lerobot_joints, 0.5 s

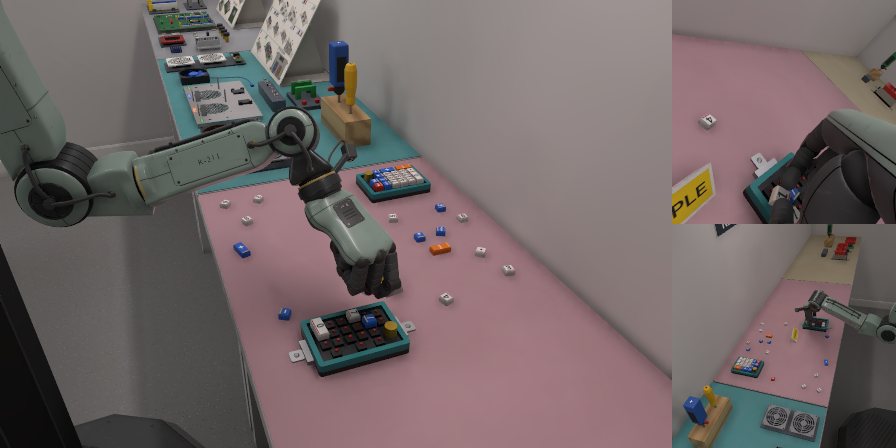R joints -15 6 100 -31 -82 53, 598 41 53, 3 -1 -100, 77 -64 3, 4, tips 23 39 128, 24 70 131, 8 53 77, -13 50 68. Torso joints 764. Base. Camera 647 -620 603, -12 83 -54, 99 14 0
{"j1.pos": -15.0, "j2.pos": 6.0, "j3.pos": 100.4, "j4.pos": -30.9, "j5.pos": -82.3, "j6.pos": 52.6, "grip.pos": 3, "thumb_x.pos": 22.7, "thumb_y.pos": 39.0, "thumb_z.pos": 128.4, "index_x.pos": 24.2, "index_y.pos": 70.4, "index_z.pos": 130.5, "middle_x.pos": 8.4, "middle_y.pos": 53.0, "middle_z.pos": 76.6, "ring_x.pos": -13.3, "ring_y.pos": 50.5, "ring_z.pos": 67.9, "t1.pos": 763.9, "forward.pos": 0.0, "left.pos": 0.0, "turn_left.pos": 0.0}

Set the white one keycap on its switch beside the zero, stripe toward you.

{"j1.pos": -14.7, "j2.pos": 4.3, "j3.pos": 99.6, "j4.pos": -38.6, "j5.pos": -94.4, "j6.pos": 73.3, "grip.pos": 0, "thumb_x.pos": 23.3, "thumb_y.pos": 44.9, "thumb_z.pos": 125.6, "index_x.pos": 25.2, "index_y.pos": 64.4, "index_z.pos": 127.5, "middle_x.pos": 8.4, "middle_y.pos": 53.8, "middle_z.pos": 75.8, "ring_x.pos": -13.3, "ring_y.pos": 52.3, "ring_z.pos": 67.2, "t1.pos": 763.9, "forward.pos": 0.0, "left.pos": 0.0, "turn_left.pos": 0.0}
